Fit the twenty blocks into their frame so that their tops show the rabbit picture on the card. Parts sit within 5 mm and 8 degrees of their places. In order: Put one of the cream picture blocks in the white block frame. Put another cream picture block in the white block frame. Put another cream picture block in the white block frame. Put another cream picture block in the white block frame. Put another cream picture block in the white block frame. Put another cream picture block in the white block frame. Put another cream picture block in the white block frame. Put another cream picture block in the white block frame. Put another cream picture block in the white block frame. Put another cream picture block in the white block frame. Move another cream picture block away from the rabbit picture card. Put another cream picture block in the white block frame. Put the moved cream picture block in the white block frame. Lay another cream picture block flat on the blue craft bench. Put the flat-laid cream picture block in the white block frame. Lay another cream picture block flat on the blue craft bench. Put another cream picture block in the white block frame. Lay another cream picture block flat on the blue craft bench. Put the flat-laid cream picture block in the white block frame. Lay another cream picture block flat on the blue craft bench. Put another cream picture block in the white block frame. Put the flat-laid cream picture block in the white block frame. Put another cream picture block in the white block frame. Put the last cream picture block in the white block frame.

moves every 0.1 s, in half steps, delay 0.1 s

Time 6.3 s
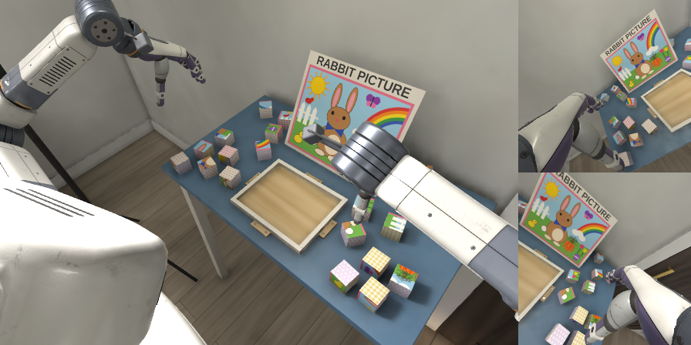C547 R541623342500600500570500571096t515488623i521606624m504606625r487607622l472604602e574592260 L443601414500600500430500429096t515512623i521394624m504394625r487393622l472396602e357590370

hold
B500504500
B500515500
B500529501
B500543501
B500553501
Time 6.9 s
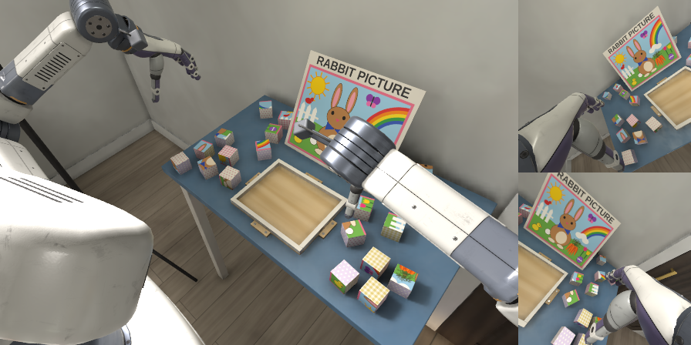C547 R533623349500600500570500571096t515488623i521606624m504606625r487607622l472604602e567592268 L436601421500600500430500429096t515512623i521394624m504394625r487393622l472396602e349590378

B500559501
B500559501
B500556501
B500551501
B500541501
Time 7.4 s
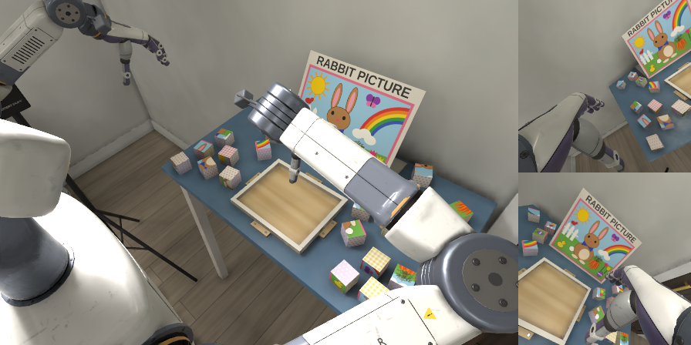C547 R512623370500600500570500572096t515488623i521606624m504606625r487607622l472604602e548592287 L414601442500600500430500428096t515512623i521394624m504394625r487393622l472396602e330590395

B500528501
B500513500
hold
hold
hold
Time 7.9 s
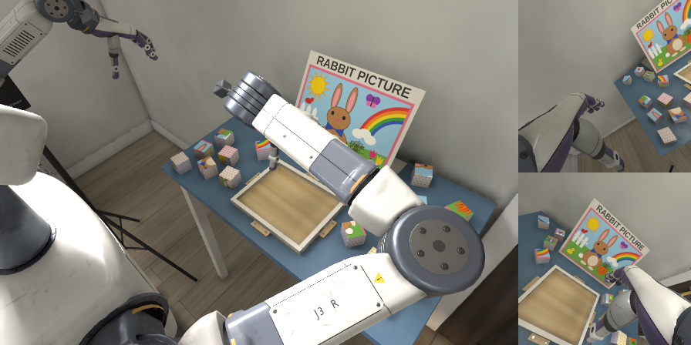C547 R505623377500600500570500572096t515488623i521606624m504606625r487607622l472604602e539592296 L407601448500600500430500428096t515512623i521394624m504394625r487393622l472396602e321590404

hold
hold
hold
hold
hold
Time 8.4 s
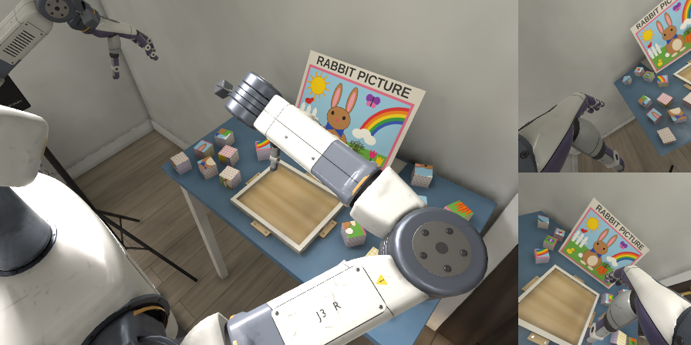C547 R505623377500600500570500572096t515488623i521606624m504606625r487607622l472604602e539592296 L407601449500600500430500428096t515512623i521394624m504394625r487393622l472396602e321590404

hold
hold
hold
hold
Li501500500r500513502l500503502
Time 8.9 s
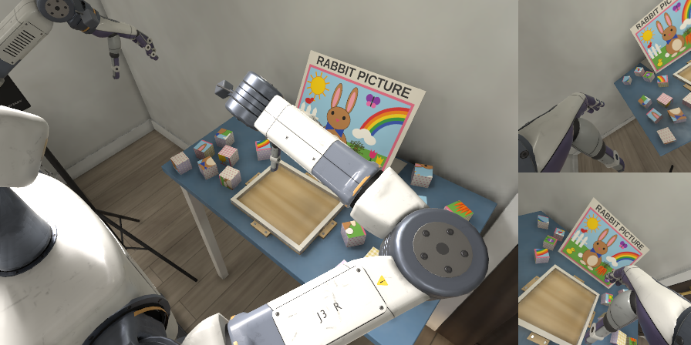C547 R505623377500600500570500572096t515488623i521606624m504606625r487607622l472604602e539592296 L407601449500600500430500428096t515512623i521394624m504394625r487393622l472396602e321590404

Li502500500m501500500r501546492l502524507
Li502500500m502500500r502561468l506556494
Lr502550450l507561465
Lr501520456l504538454
Lr501504475l501510464
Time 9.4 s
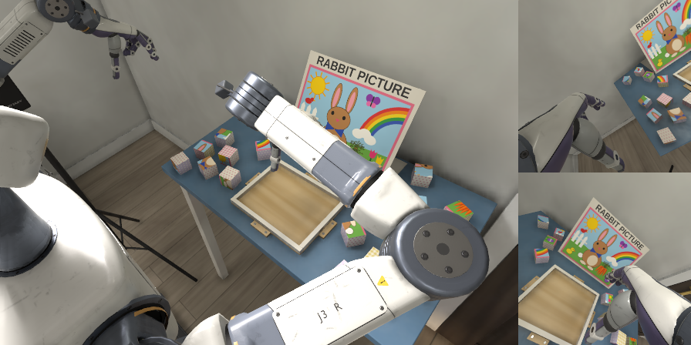C547 R505623377500600500570500572096t515488623i521606624m504606625r487607622l472604602e539592296 L407601449500600500430500428096t515512623i523394624m506394625r490460576l479462575e321590404

Ll500500488
hold
Lr500500498l501500498
Ri501500500r500487501l500497502 Ll501500498
Ri502500500m501500500r500460494l502476507
Rm502500500r502439468l506444494 Ll500499499
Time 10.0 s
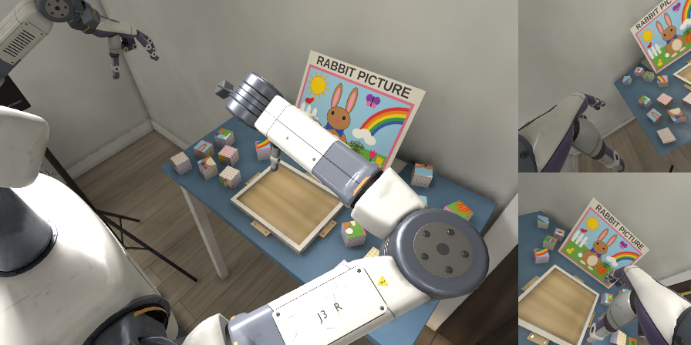C547 R505623377500600500570500572096t515488623i522605624m504606625r487590622l472598606e539592296 L407601449500600500430500428096t515512623i523394624m506394625r490460566l479462561e321590404

Ri502500500m502500500r503449451l507439465
Rr502475453l504462454
Rr501495474l501490464
Rl500501488
Rl501500498
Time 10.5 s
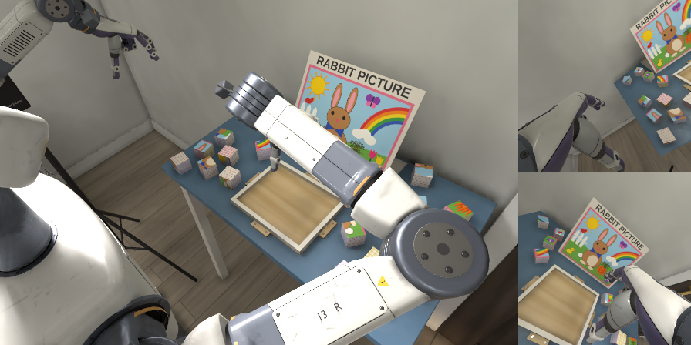C547 R505623377500600500570500572096t515488623i524605624m506606625r490540568l478538563e539592296 L407601449500600500430500428096t515512623i523394624m506394625r490460566l478461560e321590404

Rr500500499l501500498
Rl501500498 L497504504499498498500
Rl500501497 L497510511495494496500
L495518516492492493500
L494526523489490492500e500524504
L496534527488486490500e501534506
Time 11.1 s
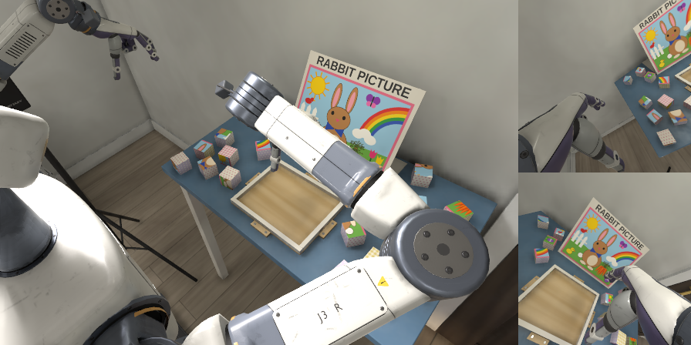C547 R505623377500600500570500572096t515488623i524605624m506606625r490540566l479539559e539592296 L406604451503600496433500426096t515512623i523394624m506394625r490460566l478461560e321594405

L498542530485484488500e504542512
L506550533484484486500e509554513
Re498498501 L514558535481484485500e517556518
L525566534479484486500
L539570531477484487500
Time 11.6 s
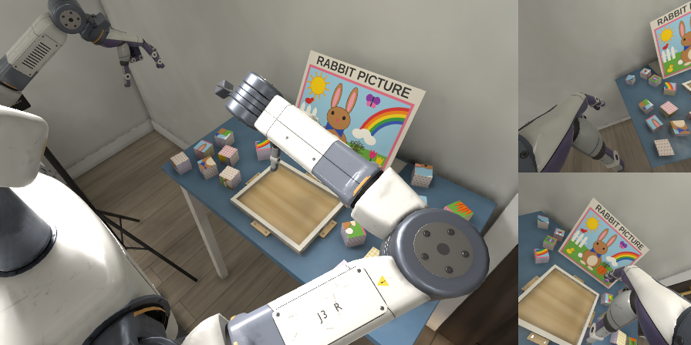C547 R505622377500600500570500572096t515488623i524605624m506606625r490540566l478539559e539592296 L407614457514598485442496419096t515512623i523394624m506394625r490460566l478461560e323604407

L554572526476486490500e549560533
L572574521477488492500e556556534
L587570515478490493500e567544537
L601568507480494497500e577540538
L613560499484496499500e587528540
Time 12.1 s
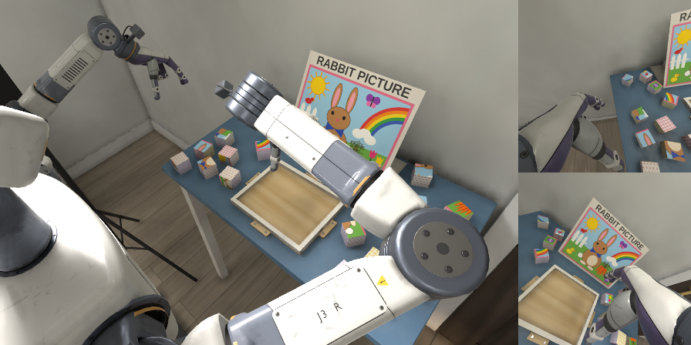C547 R505622377500600500570500572096t515488623i524605624m506606625r490540566l478539559e539592296 L422631463525591468451484415096t515512623i523394624m506394625r490460566l478461560e335618415

L622552492488498504500e593518539
L630540485493498508500e602504539
L632528480498500510500e605490535
L627518478504502512500e604480529
L618508476509502513500e601466524
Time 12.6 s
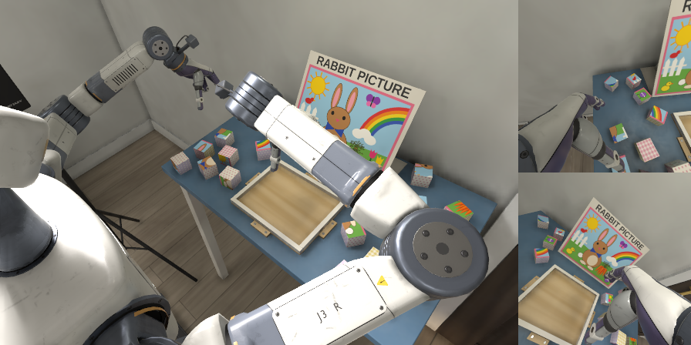C547 R505623377500600500570500572096t515488623i524605624m506606625r490540566l478539559e539592296 L452643460522589460453474416096t515512623i523394624m506394625r490460566l478461560e359621425

L610500478515500515500e598454518
L601490481519500515500e592446512
L589484484523500513500e582442506
L578476488524498512500e575440501
L564472493526496511500e569444497
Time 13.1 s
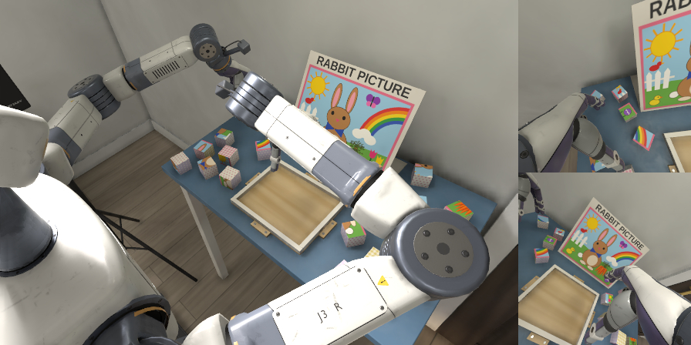C547 R505623377500600500570500572096t515488623i524605624m506606625r490540566l478539559e539592296 L478643456510595471455478413096t515512623i523394624m506394625r490460566l478461560e383610429

L555468498526496511500e563444491
L546468501525498509500e553446490
L536470504523498508500e539454488
L529470503519498506500e533460489
L520476503515496503500e525468491
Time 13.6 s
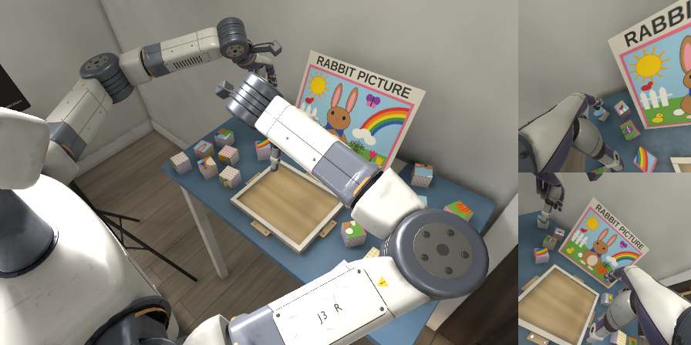C547 R505623377500600500570500572096t515488623i524605624m506606625r490540566l478539559e539592296 L492635457501600493459494409096t515512623i523394624m506394625r490460566l478461560e399595427

L513482502513498502500e517478493
L508490502e509486495
Le504494498
hold
hold
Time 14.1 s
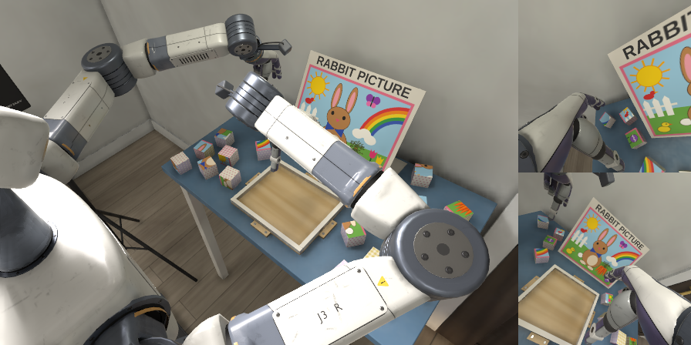C547 R505622377500600500570500572096t515488623i524605624m506606625r490540566l478539559e539592296 L494631457500600500460500408096t515512623i523394624m506394625r490460566l478461560e401592426

hold
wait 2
R496502502500500504500
R488506504501500511500
R479512507502500517500e503504496
R471516509503500523500e501502497
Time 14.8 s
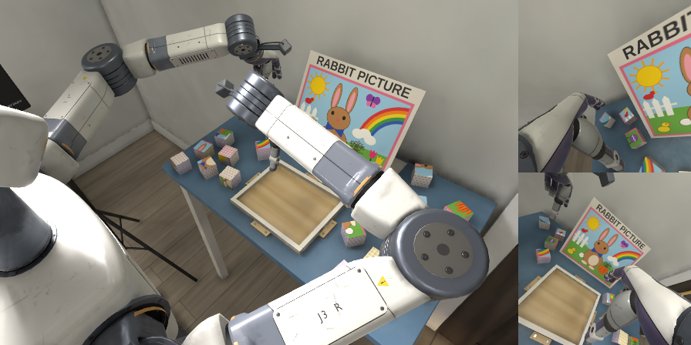C547 R503623378495600500570503572096t515488623i524605624m506606625r490540566l478539559e539593296 L494632457500600500460500408096t515512623i523394624m506394625r490460566l478461560e401592426

R464518512504500529500e501502497
R455520513504502538500e503510496
R447518515505504547500e503512496
R438516515504508554500e503512496
R430508517503510562500e505514493
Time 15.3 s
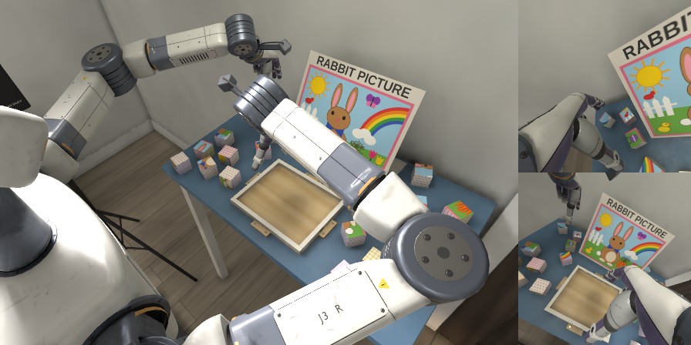C547 R493627381470595503568519571096t515488623i524605624m506606625r490540566l478539559e540594295 L494631457500600500460500408096t515512623i523394624m506394625r490460566l478461560e401592426

R426500519503514569500e503516496
R426488523503518578500e503518494
R430476526501524583500e504516491
R436460529499530591500e505516488
R448448534492534597500e504522491
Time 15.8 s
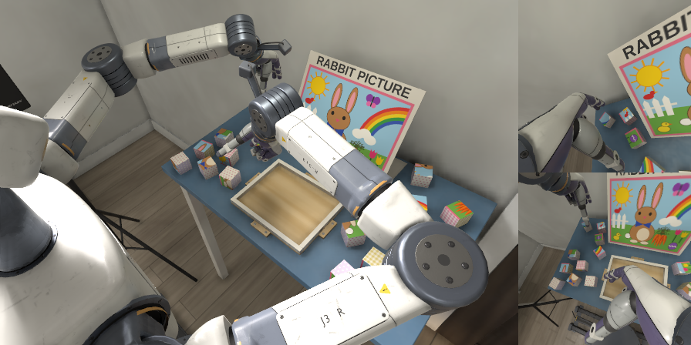C547 R473625386422562513554555563096t515488623i524605624m506606625r490540566l478539559e540597294 L494632457500600500460500408096t515512623i523394624m506394625r490460566l478461560e401592426

R466436543489540603500e504526491
R490426553487546609500e505524488 Le500498500
R517424559484550610500e507524487
R550428564479554615500e506524486
R581436568477558619500e503524489
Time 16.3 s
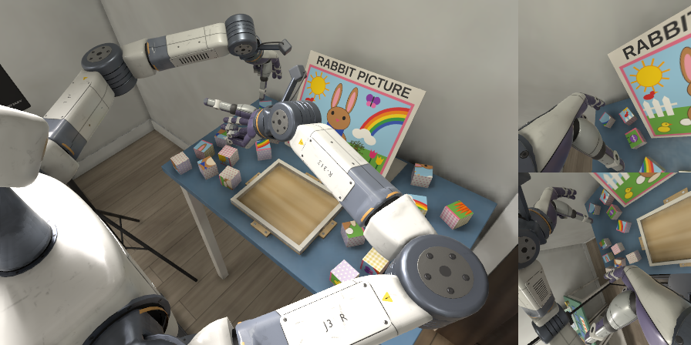C547 R466606398411486542507589545096t515488623i524605624m506606625r490540566l478539559e541602292 L494631457500600500460500408096t515512623i523394624m506394625r490460566l478461560e401592426

R613454569475562620500e505526484
R641476566472566623500e502528487
R663506556472568623500
R680536541473572621500
R696564520473574621500e504518482
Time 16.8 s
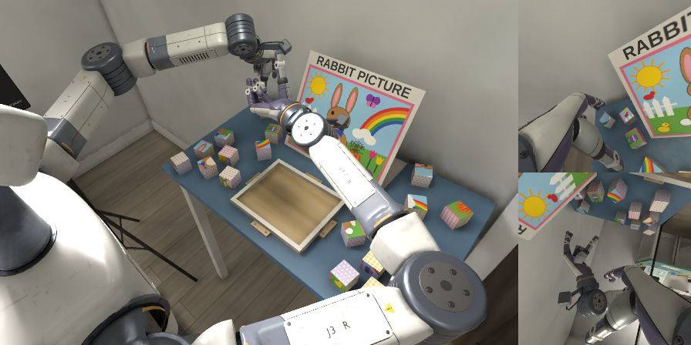C547 R497595416488443581441570540096t515488623i524605624m506606625r490540566l478539559e542608289 L494631457500600500460500408096t515512623i523394624m506394625r490460566l478461560e401591426

R709566498476576621500e506510477
R707554472482574616500e507492471
R695534449490572609500e509470466
R678526430497570606500e508466468
R658528418502570603500e507466467 Le502500499
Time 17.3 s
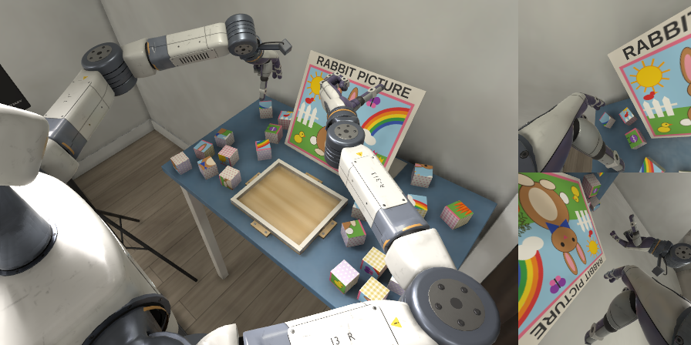C547 R554611412579500562438506578096t515488623i524605624m506606625r490540566l478539559e544606281 L494631457500600500460500408096t515512623i523394624m506394625r490460566l478461560e401591426

R637530412505570599500e506468468 Le500502500
R613532406508568593500e504470469 Le500502500
R590530405512566587500e503470467
R568528407512564582500e502478470
R552524411511560576500e501478472
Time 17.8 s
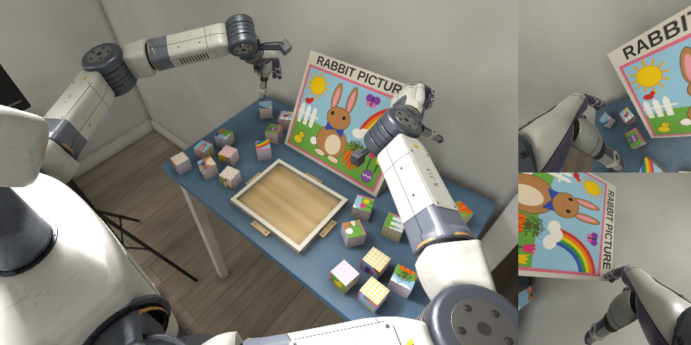C547 R582620391578559521494474596096t515488623i524605624m506606625r490540566l478539559e545601275 L494632457500600500460500408096t515512623i523394624m506394625r490460566l478461560e401592426

R536522418511556569500e501480477
R523520424510552562500e499478473
R513514434509546556500e499484478
R506510443507542551500e499488480
R501504450506538545500e499488485
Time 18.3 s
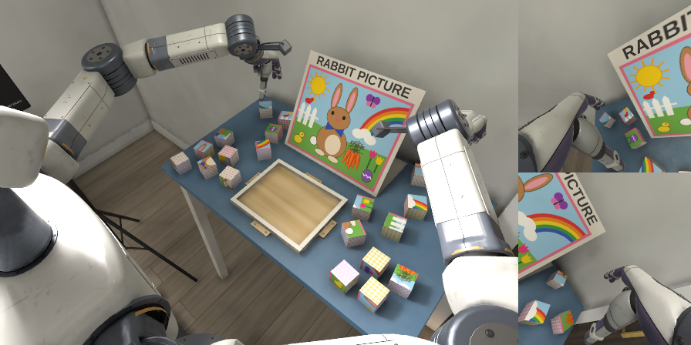C547 R589627369533594500556481581096t515488623i524605624m506606625r490540566l478539559e545596267 L494631457500600500460500408096t515512623i523394624m506394625r490460566l478461560e401591426

R497504456504532538500e499488485
R496502466505526531500e499490485
R495500473504522525500
R496500480501516520500
R496500488500510513500
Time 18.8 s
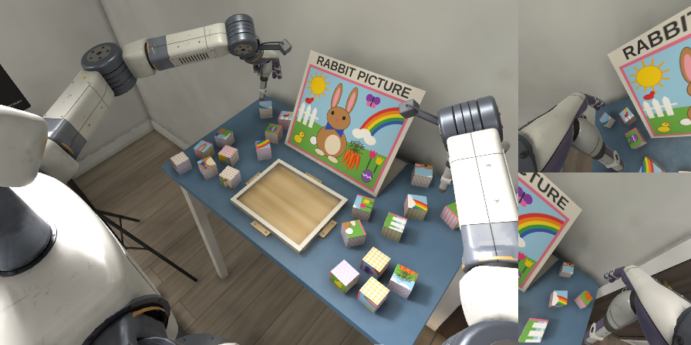C547 R587628360506600500576495565096t515488623i524605624m506606625r490540566l478539559e545594264 L494631457500600500460500408096t515512623i523394624m506394625r490460566l478461560e401591426

R499500494
R499500498501502502500
hold
hold
R500496500t500504501i500494501m500495500 L500496500t500496501i501506501m500505500
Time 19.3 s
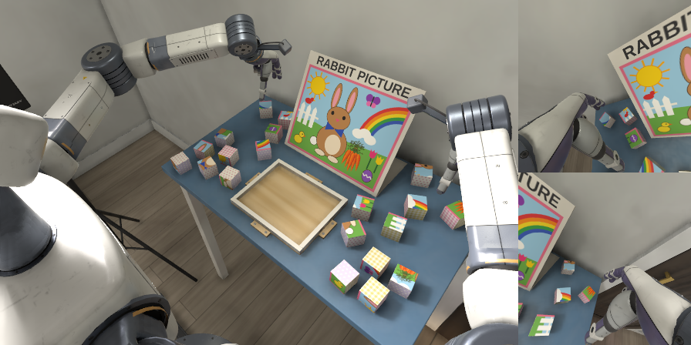C547 R586628358500600500579500561096t515488623i524605624m506606625r490540566l478539559e545594264 L494632457500600500460500408096t515512623i523394624m506394625r490460566l478461560e401591426

R501494502t500512501i500485501m500488500 L500494500t500488501i500515501m500512500
R506494503500502500500t500511501i500486501m500488500 L500494500t500489501i500514501m500512500
R512500505500504500500t500513500i500489500m500488500 Lt500487500i500511500m500512500
R521516509500508500500t500512500i500489500m500488500 L500512500500498500500t500488500i500511500m500512500
R527536513500512500500t500512500m500488500 L500530500t500488500i500504500m500512500
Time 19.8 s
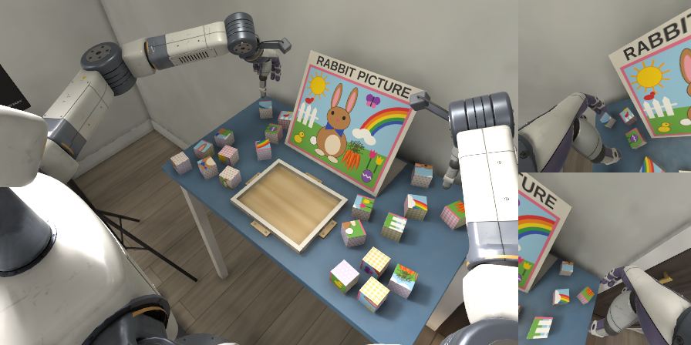C547 R588628359500600500581500559069t515504624i524587626m506589625r490540566l478539559e545594266 L494631457500600500460500408068t515496624i523413626m506411625r490460566l478461560e401591426

R533556516500516500500t500511500i500496500m500495500r500501499 L501550502t500494500i500504500m500505500
R536564517500516500500t500504500i500498500m500496500r500501500e501516531 L501558502t499500500i500499500
R538568516500516500500t500510499i499494499m500494499r500500499 L500564500t500492500i500506500m500504500r500500499l500500499
R538568516500516500500t501522496i499487498m500487497r500500497l501500497 L499566498t500498500i500503500m500502500r500500501
R538570516499518498500t500498500i500501500m501500500r500500501l501500500 L498566501t501488499i500505499m500506499r500500499
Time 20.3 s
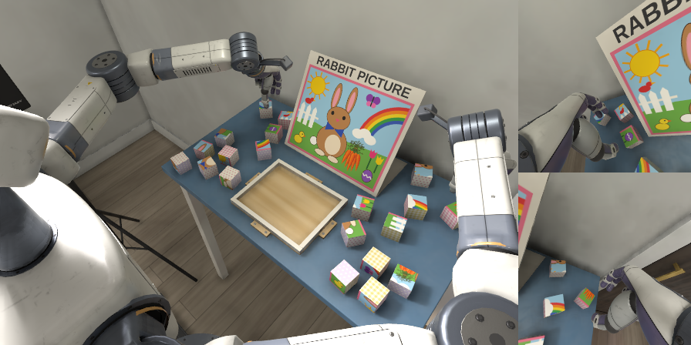C547 R597643363499600500588500548040t515521623i523576625m506577624r490540565l479539559e545599274 L494645457500600500461500408051t515486624i523419626m506419625r490460565l478461559e401598427

R536570517499516498500m500504501r500500501l500500501 L498564501t500502500i500499500m501500500r500500501l501500500
R531570515500514500500 L500566500i500499500
R524568512500512500500 L500564500e504524500
R515560508m500501500 L500556500m500499500e502518499
R508552502 L500546500
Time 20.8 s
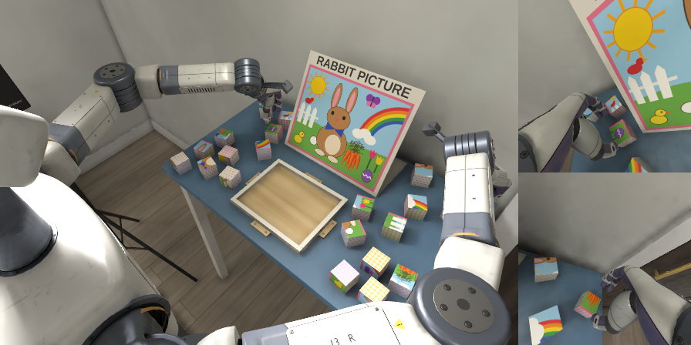C547 R604660366499600499593501538053t515513624i524581625m506581625r490540566l478539560e544606283 L494661457500600500461500408053t515487624i523419625m507419625r490460566l479461559e401605427

R503536501 L500532500
R502520499502502499500 L500518500
R500508500
L499502498
hold
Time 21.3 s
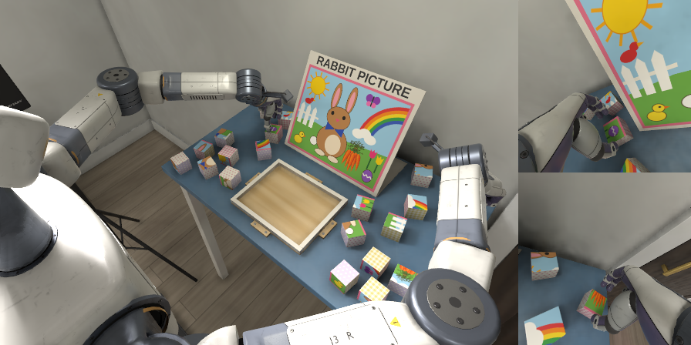C547 R604665367500600500593500537054t515513624i524581625m506581625r490540566l478539560e544609283 L494665457500600500461500408053t515487624i523419625m507419625r490460566l479461559e401607427

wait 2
R500502500 L500502500
R499506498 L500506500
R499514498498502501500 L500514500
R499522498e499502507 L499522498
R500528500499502498500 L499528498
